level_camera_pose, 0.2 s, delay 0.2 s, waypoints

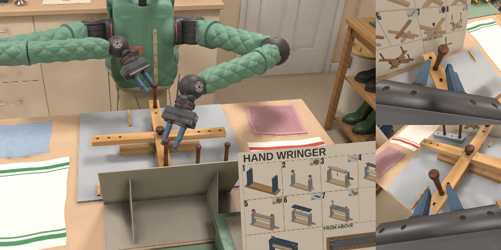R -125 901 1565, 62 62 -48, -62 1 -79, 34. L -33 901 1207, -33 62 -71, -91 0 42, 34. Base. Camera 1060, 2 56 83, 100 -3 0
R469725641562562452438501421034 L492725552467562429409500542034 B500500500

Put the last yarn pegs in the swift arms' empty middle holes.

R470706635561562451438500422034 L509719561467562429409500542034 B499500500
